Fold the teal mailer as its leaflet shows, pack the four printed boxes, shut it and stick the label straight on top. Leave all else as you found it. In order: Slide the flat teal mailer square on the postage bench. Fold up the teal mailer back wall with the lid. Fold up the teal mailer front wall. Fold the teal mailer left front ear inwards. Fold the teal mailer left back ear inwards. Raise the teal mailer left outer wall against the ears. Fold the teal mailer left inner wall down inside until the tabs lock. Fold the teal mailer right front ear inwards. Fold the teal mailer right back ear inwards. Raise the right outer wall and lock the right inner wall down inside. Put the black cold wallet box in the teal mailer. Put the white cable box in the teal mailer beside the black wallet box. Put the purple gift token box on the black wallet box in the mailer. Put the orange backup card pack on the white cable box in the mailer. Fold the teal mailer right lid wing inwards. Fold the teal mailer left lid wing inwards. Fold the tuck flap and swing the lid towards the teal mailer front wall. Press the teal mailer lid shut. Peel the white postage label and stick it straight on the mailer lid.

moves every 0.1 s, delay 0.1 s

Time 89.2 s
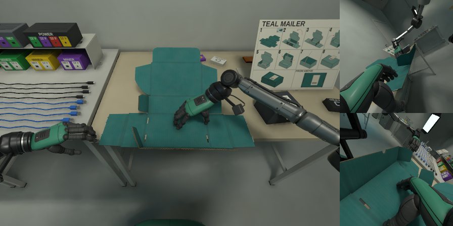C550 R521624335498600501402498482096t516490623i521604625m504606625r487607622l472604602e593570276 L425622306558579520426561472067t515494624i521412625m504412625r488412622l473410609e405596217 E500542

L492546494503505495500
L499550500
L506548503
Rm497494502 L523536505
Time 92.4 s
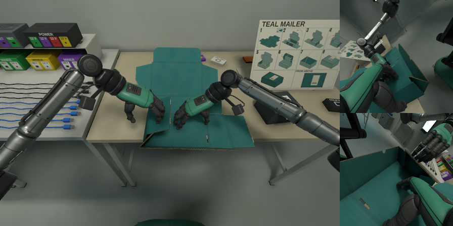C550 R521624335498600501402498482096t517490623i521604625m504606625r487607622l472604602e593570276 L481602323503600499400503500067t515494624i521414625m504412625r488412621l473410609e405582266 E500542

L482490502500500496500m501501500
Rm499494502 L471484503500500493500i500499500
L468487503500500492500
L466492502499500491500
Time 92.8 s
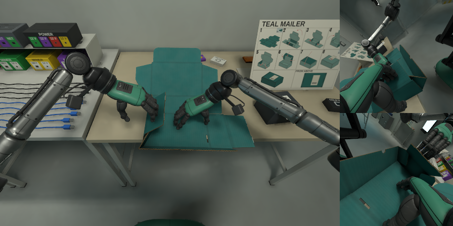C550 R521624335498600501402498482096t517490623i521604625m504606625r487607622l472604602e593570276 L471597323512599500401512500067t515494624i521412625m505412625r488412621l473410609e400580261 E500542

L464497502499500490500
Rt502503500 L464503502500501489500m499500500
L465508503500501489500i500501500
L466511503499500490500
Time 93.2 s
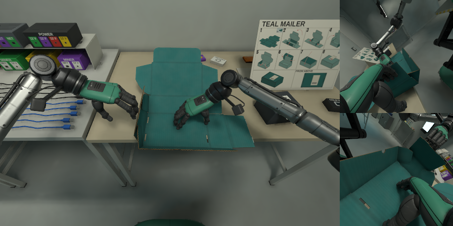C550 R521624335498600501402498482096t517490622i521604625m504607625r487607622l472604602e593570276 L457597323528596500404528500067t515494624i521412625m504413625r488412621l473410609e393580252 E500542

L467512503499500491500
Rt502502501 L467512502499500492500
Rm499493502 L466511502499500493500
L466511503499500494500
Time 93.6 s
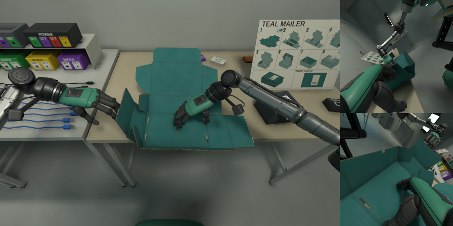C550 R521624335498600501402498482096t517490622i521604625m504607625r487607622l472604602e593570276 L442602323540592499408540500067t515494624i521413625m504413625r488412621l473410609e391581247 E500542

L469511503500500494500
L482507502
L494503502
Rt501503501
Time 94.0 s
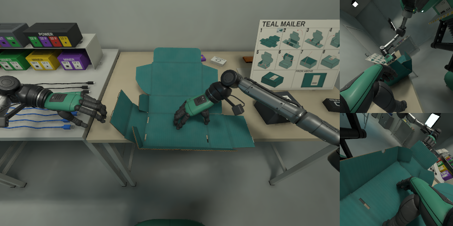C550 R521624335498600501402498482096t517490622i521604625m504606625r487607622l472604602e593570276 L434604323545589500411545500067t515494624i521413625m504413625r488412621l473410609e391581246 E500542

hold
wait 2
Rm499494503
hold
hold
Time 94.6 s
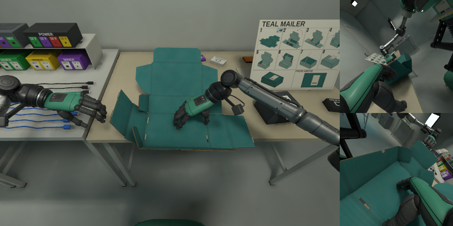C550 R521624335498600501402498482096t517490623i521604625m504606625r487607622l472604602e593570276 L434604323545589500411545500067t515494624i521413625m504413625r488412621l473410609e391580246 E500542

Rt501502500
hold
hold
Rt501503501
Rm499493502
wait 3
Rm499494501
hold
hold
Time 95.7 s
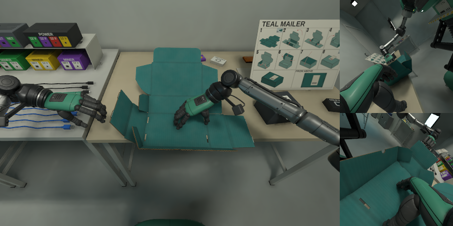C550 R521624335498600501402498483096t517490623i521604625m504606625r487607622l472604602e593570276 L434604323545589500411545500067t515494624i521413625m504413625r488412621l473410609e391580246 E500542

hold
hold
Rt500503500
hold
Rm499493503
Rt500503501
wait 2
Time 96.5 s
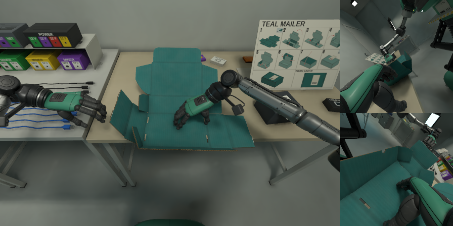C550 R521624335498600501402498483096t516490622i521604625m504607625r487607622l472604602e593570276 L434604323545589500411545500067t515494624i521413625m504413625r488412621l473410609e391580246 E500542

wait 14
Rt499503500
hold
hold
Rt499503501m499492502
hold
hold
hold
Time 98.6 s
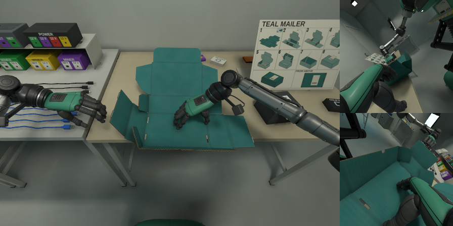C550 R521624335498600501402498483096t516490622i521604625m504607625r487607622l472604602e593570276 L434604323545589500411545500067t515494624i521413625m504413625r488412621l473410609e391581246 E500542

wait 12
Rt498503500
hold
Rt498503501
hold
hold
hold
hold
Rt498503500m500493503
hold
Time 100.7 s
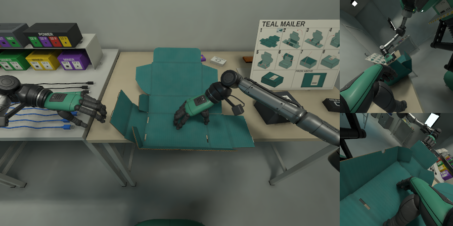C550 R521624335498600501402498483096t516490623i521604625m504606625r487607622l472604602e593570276 L434604323545589500411545500067t515494624i521413625m504413625r488412621l473410609e391581246 E500542

hold
Rt498502500
hold
hold
hold
Rt497502500
Rm499492502
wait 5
R503497499 L500501509493496498500t500502500i500498500m500497500r500498501l500498499
